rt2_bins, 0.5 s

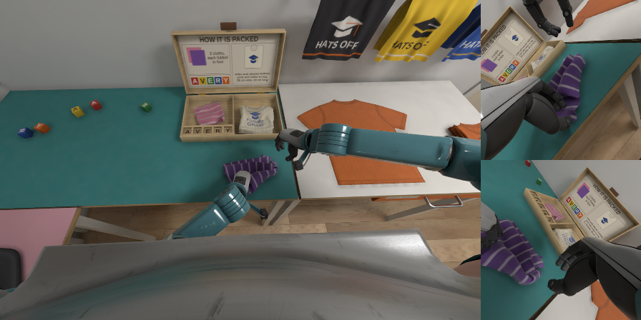R 431 -170 883, 0 0 -100, 91 42 0, 31, tips 15 24 124, 21 70 125, 4 70 125. L 334 -22 794, 2 0 -100, -98 19 -2, 20, tips 16 -31 123, 21 -65 124, 4 -68 125. Base. Head -3 61. Camera 110 -3 1420, 49 -2 -87, -4 -100 0

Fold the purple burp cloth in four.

0 128 128 128 128 128 128 172 128 128 128 128 128 128 128 128 128 123 129 127 128 128 128 255 128 123 127 128 133 127 128 133 128 128 128 128 128 128
